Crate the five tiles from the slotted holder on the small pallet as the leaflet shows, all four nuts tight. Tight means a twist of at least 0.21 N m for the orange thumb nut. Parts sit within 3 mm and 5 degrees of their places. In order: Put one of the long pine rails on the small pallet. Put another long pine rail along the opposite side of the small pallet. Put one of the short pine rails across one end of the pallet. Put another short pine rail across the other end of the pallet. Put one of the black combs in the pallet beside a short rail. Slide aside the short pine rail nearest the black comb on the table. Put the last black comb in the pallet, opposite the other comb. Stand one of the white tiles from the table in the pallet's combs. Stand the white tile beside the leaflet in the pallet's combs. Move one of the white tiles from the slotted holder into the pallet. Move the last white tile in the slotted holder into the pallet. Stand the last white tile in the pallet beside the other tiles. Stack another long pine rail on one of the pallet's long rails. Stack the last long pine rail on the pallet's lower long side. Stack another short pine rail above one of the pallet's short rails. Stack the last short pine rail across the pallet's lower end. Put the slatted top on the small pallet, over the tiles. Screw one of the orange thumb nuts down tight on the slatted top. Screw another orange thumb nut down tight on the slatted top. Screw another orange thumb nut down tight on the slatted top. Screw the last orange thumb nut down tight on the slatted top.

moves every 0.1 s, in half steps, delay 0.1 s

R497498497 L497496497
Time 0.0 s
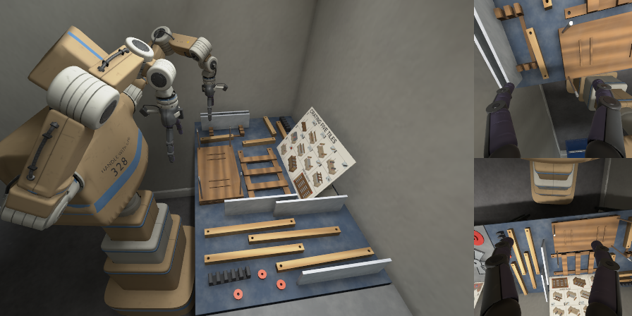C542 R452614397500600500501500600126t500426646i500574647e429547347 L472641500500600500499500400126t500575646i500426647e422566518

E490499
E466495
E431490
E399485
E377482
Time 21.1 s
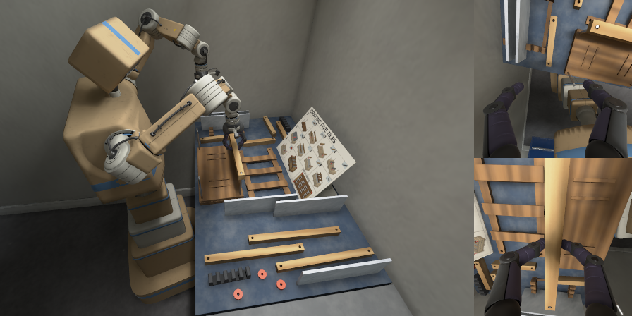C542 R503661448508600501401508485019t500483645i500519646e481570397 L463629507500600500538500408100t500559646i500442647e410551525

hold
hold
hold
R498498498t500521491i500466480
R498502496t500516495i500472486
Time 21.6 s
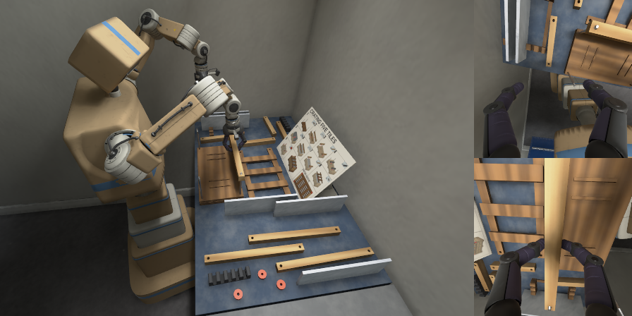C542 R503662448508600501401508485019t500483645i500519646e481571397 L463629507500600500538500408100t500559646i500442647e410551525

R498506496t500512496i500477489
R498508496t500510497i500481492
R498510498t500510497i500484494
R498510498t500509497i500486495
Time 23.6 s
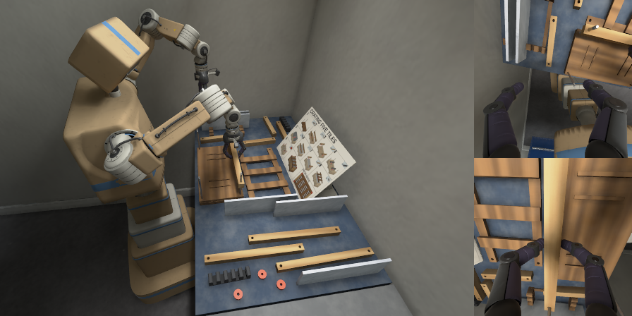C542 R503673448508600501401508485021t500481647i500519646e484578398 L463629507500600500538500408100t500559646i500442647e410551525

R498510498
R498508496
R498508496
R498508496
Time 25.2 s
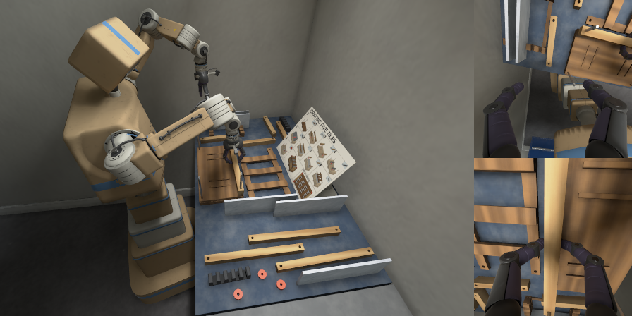C542 R503682448508600501401508485021t500481647i500519646e486585399 L463629507500600500538500408100t500559646i500442647e410551525

hold
R500492498t500507498i500492498
hold
hold
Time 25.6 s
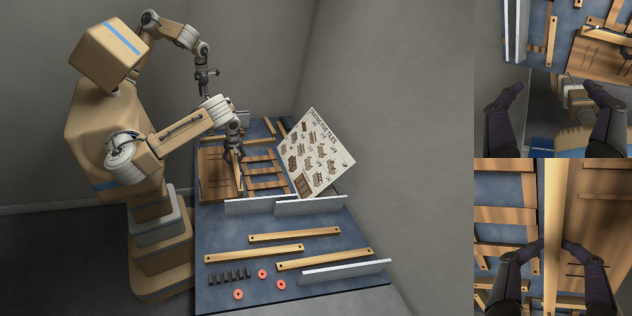C542 R503682448508600501401508485021t500481647i500519646e486585399 L463629507500600500538500408100t500559646i500442647e410551525

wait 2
R496496498
hold
R496502500
R498506500
R498508498
R498494498
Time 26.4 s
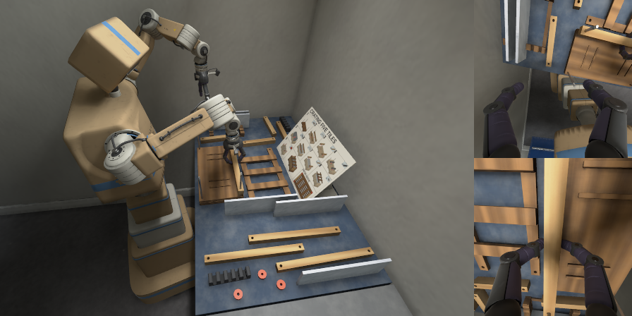C542 R503683448508600501401508485021t500481647i500519646e486586400 L463629506500600500538500408100t500559646i500442647e410551525

hold
hold
hold
hold
hold
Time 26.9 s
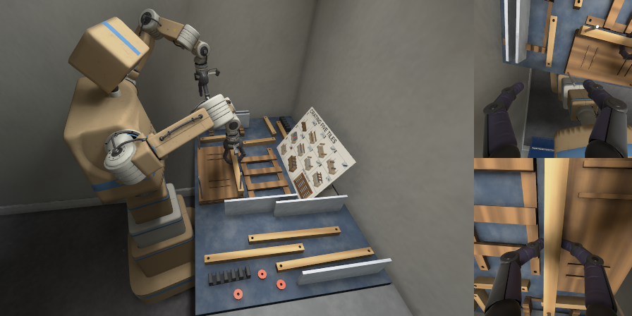C542 R503683448508600501401508485021t500481647i500519646e486585400 L463629507500600500538500408100t500559646i500442647e410551525

hold
R496496498
R496498500
R496502500
R496506498
R498496498
hold
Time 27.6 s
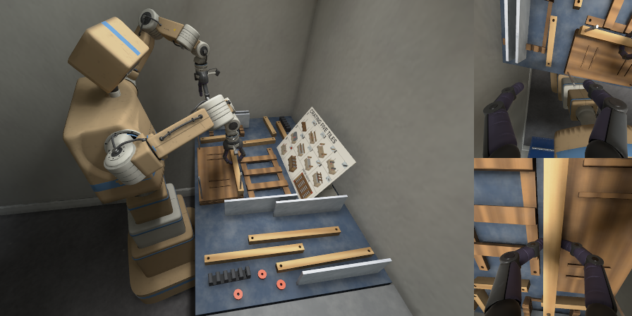C542 R502683448508600501401508485021t500480647i500519646e485586400 L463629507500600500538500408100t500559646i500442647e410551525

R498496498
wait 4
R496496500
hold
R496498500
R496504500
R496508500
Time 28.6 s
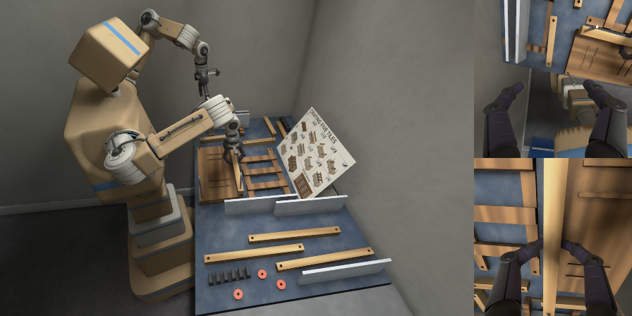C542 R502683448508600501401508485021t500480647i500519646e485586400 L463629506500600500538500408100t500559646i500442647e410551525

R498496498
R498494498
hold
hold
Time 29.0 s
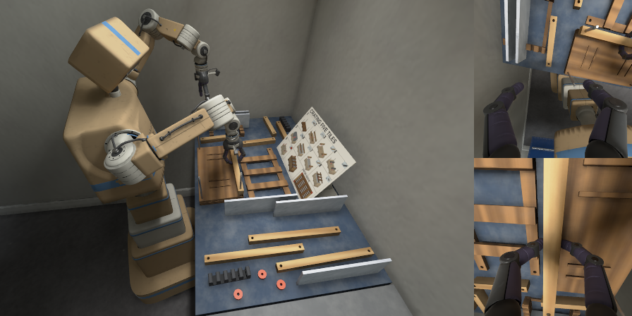C542 R502683448508600501401508485021t500480647i500519646e485586400 L463629507500600500538500408100t500559646i500442647e410551525

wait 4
R498496500
R498498500
R498502500
R498506500
R498510500
R498494498
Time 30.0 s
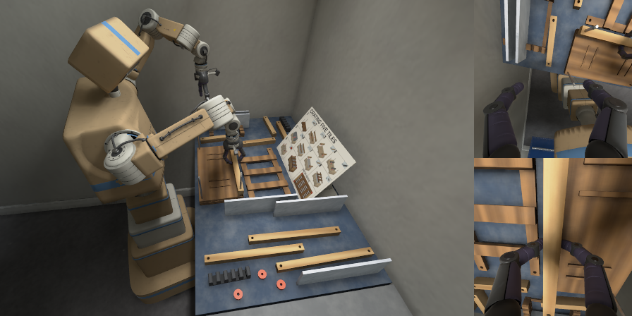C542 R502684449508600501401508485021t500481647i500519646e485587401 L463629506500600500538500408100t500559646i500442647e410551525

hold
hold
hold
hold
hold
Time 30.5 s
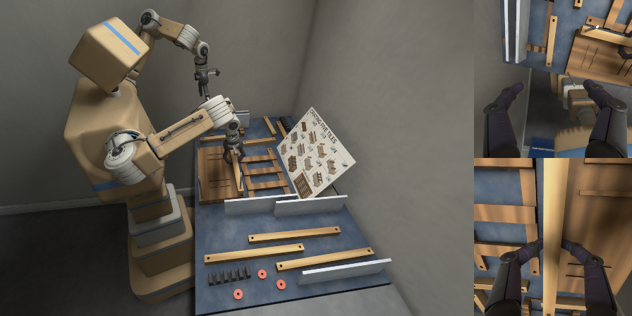C542 R502684449508600501401508485021t500481647i500519647e485586400 L463629507500600500538500408100t500559646i500442647e410551525

R498496498
R496496500
R496498500
R496504500
R496506498
R498496498
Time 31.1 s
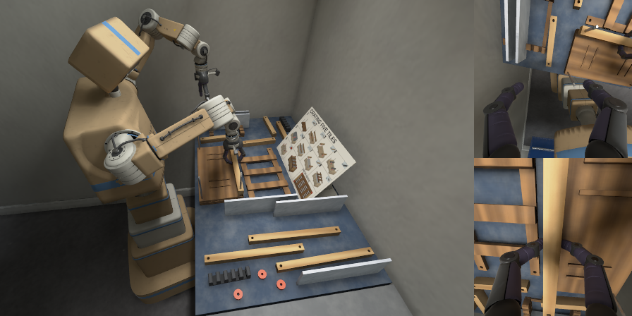C542 R502684449508600501401508485021t500481647i500519646e485587401 L463629506500600500538500408100t500559646i500442647e410551525

hold
R498496498
hold
hold
hold
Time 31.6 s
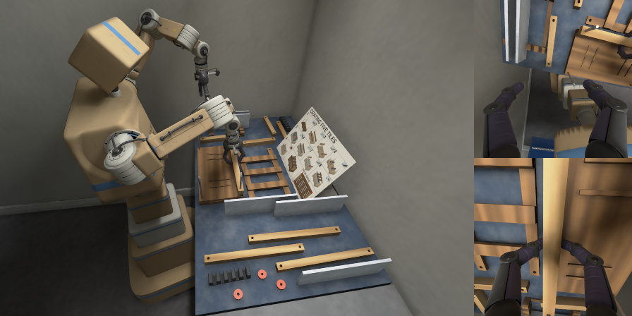C542 R502684449508600501401508485021t500480647i500519646e485587401 L463629507500600500538500408100t500559646i500442647e410551525

hold
R496496500
hold
R496500500
R496504500
R496508500
R498496498
hold
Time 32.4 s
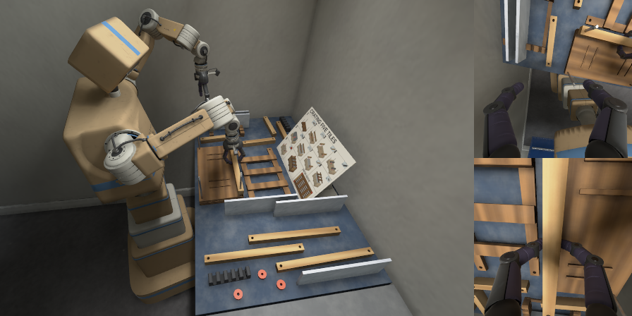C542 R502685449508600501401508485021t500480647i500518646e485587401 L463629506500600500538500408100t500559646i500442647e410551525

R498494498
Rt500508497i500492497
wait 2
R496496498
hold
R496496500
R498500500
R498504500
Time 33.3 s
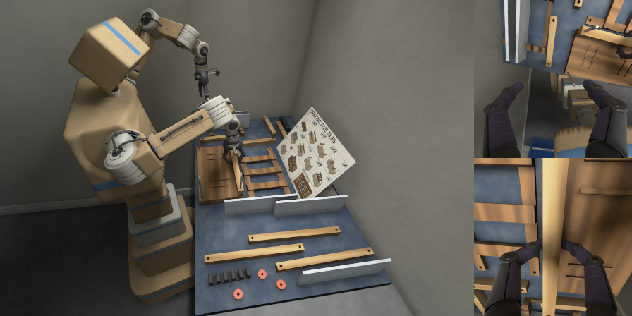C542 R502684449508600501401508485021t500481647i500519646e485587401 L463629507500600500538500408100t500559646i500442647e410551525

R498508500
R498496498
hold
hold
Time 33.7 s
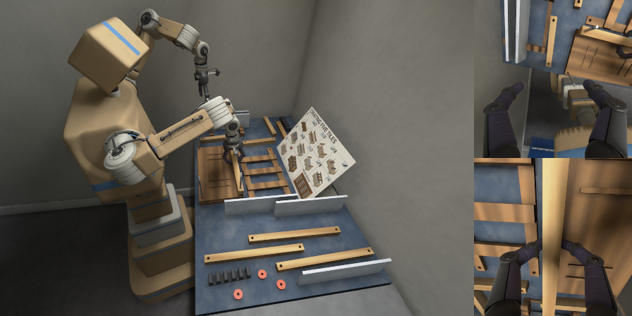C542 R502685449507600501401508485021t500481646i500519646e485588401 L463629507500600500538500408100t500559646i500442647e410551525

hold
hold
hold
R498500500
R498504500
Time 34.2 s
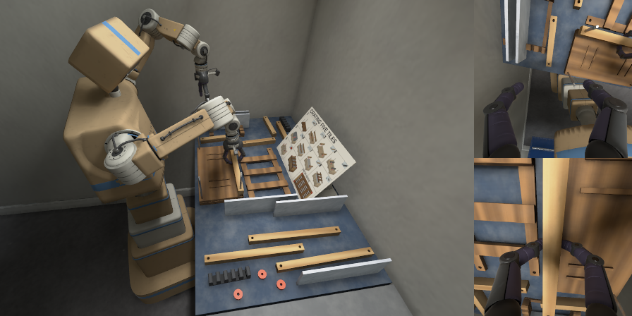C542 R502685449508600501401508485021t500481646i500519646e485588401 L463629507500600500538500408100t500559646i500442647e410551525

R498514500
R498524500
R498526498e502530506
R498518496e504530502
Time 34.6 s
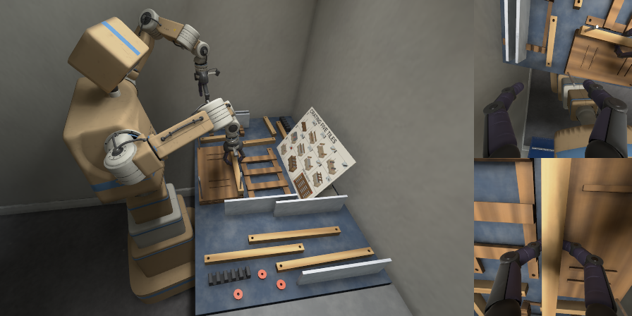C542 R502689450508600501401508485011t500485645i500513644e485591402 L463629507500600500538500408100t500559646i500442647e410551525

R498508496t500505499i500497500
Ri500498500
Rt500499500i500502501
Rt500493501i500509502
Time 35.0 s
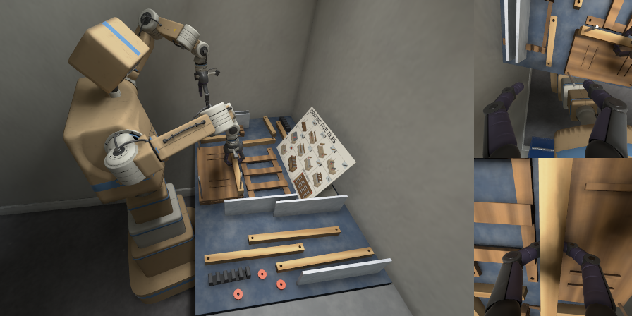C542 R503690450508600501401508485006t500487645i500510644e486593402 L463629507500600500538500408100t500559646i500442647e410551525

Rt500489501i500513503
Rt500490501i500514503
Ri500514503
Ri500514503
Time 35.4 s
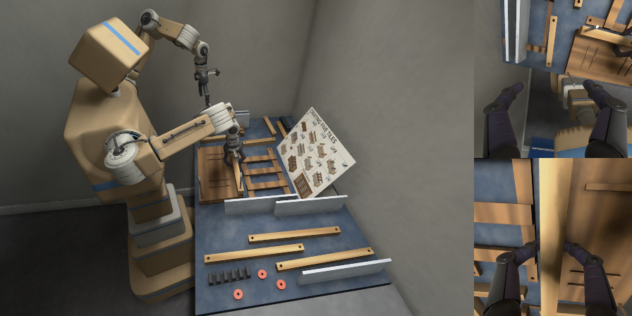C542 R503690450508600501401508485024t500476646i500517644e486593402 L463629507500600500538500408100t500559646i500442647e410551525

Ri500514503
Ri500514504
Ri500514504
Ri500514504
Ri500515504
Ri500515504
R496500496t500499500i500517504
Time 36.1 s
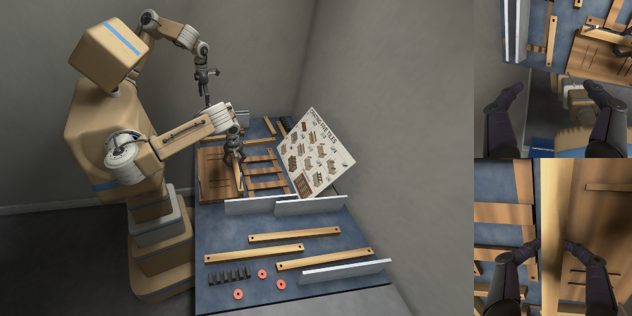C542 R503689450508600501401508485029t500475646i500521645e486593402 L463629507500600500538500408100t500559646i500442647e410552525

R494484496i500518504
R494464496i500517503
R498450498i500506501
R500446498i500492498
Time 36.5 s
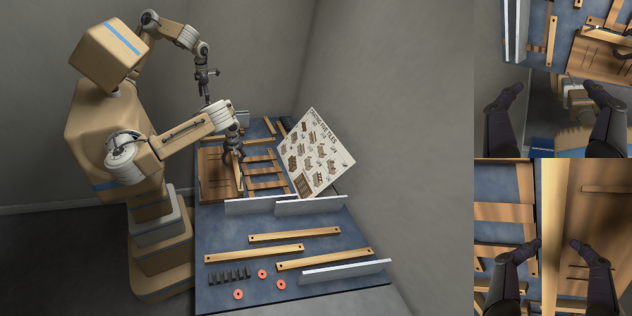C542 R502684450508600501401508485046t500474646i500537649e486589401 L463629507500600500538500408100t500559646i500442647e410551525

R498446498i500488498
R498448498i500490498
R498466496
hold
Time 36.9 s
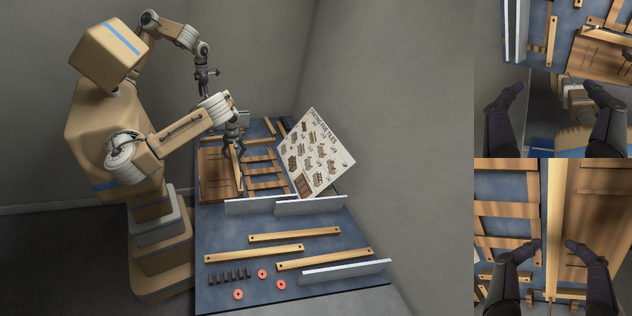C542 R502674450508600501401508485035t500474646i500526647e485583399 L463629507500600500538500408100t500559646i500442647e410551525

hold
R500498498
hold
hold
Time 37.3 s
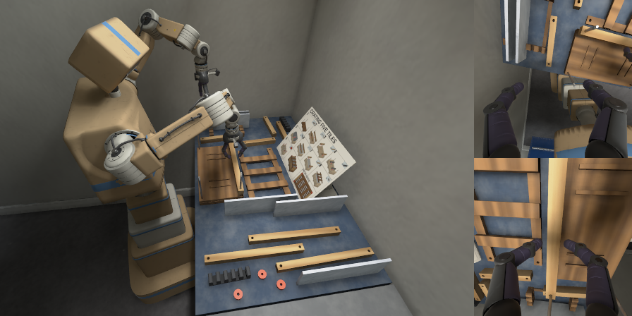C542 R502674450508600501401508485034t500474646i500526647e485583399 L463629507500600500538500408100t500559646i500442647e410551525

hold
R498488498
R498474498
R498456496
R498440496
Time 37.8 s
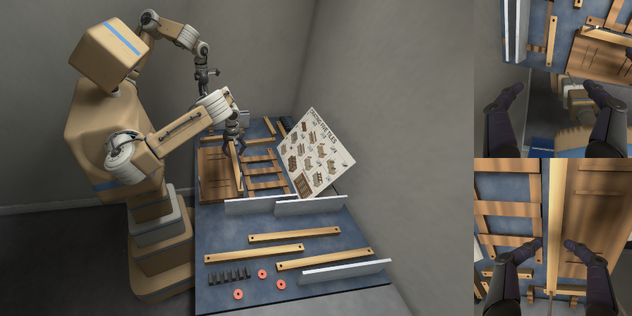C542 R502670450508600501401508485034t500474646i500526647e484580399 L463629507500600500538500408100t500559646i500442647e410551525

R498422498
R496416498
R498426498
R498444498
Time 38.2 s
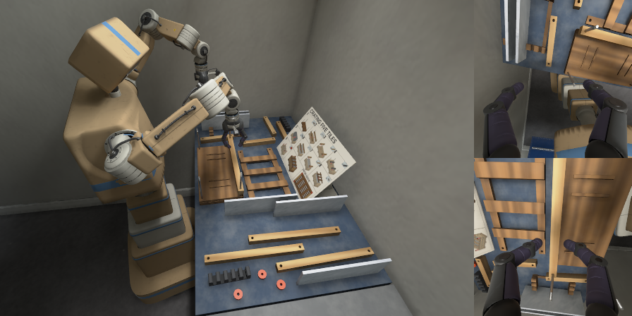C542 R502654450508600502401508485034t500474646i500526647e481571397 L463629507500600500538500408100t500559646i500442647e410551525

R498470496
R498488496
hold
hold
B500500501
